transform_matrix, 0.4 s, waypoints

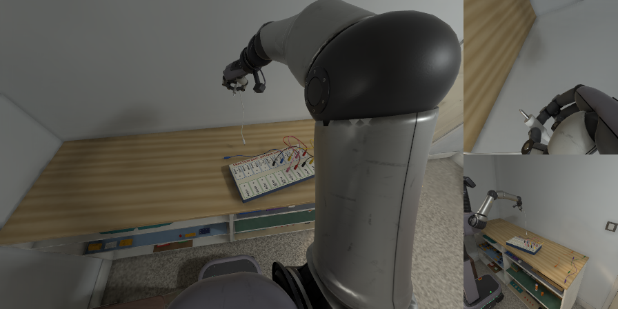R 622 -91 391, 38 -18 -91, 42 91 0, 1, tips 15 29 90, 16 46 91, 6 38 53, -8 36 47. Base. Head -8 52. Camera 126 -8 674, 61 -9 -79, -14 -99 0
matrix: -0.821 0.422 0.384 0.622 0.382 0.906 -0.181 -0.091 -0.424 -0.002 -0.905 0.391; gripper: 0.001; thumb: 0.015 0.029 0.090; index: 0.016 0.046 0.091; middle: 0.006 0.038 0.053; ring: -0.008 0.036 0.047
base: 0.000 0.000 0.000
head: -0.140 0.909

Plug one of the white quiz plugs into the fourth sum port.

matrix: -0.821 0.422 0.384 0.622 0.383 0.906 -0.178 -0.094 -0.423 0.001 -0.906 0.391; thumb: 0.018 0.044 0.082; index: 0.019 0.031 0.081
base: 0.000 -0.001 0.000
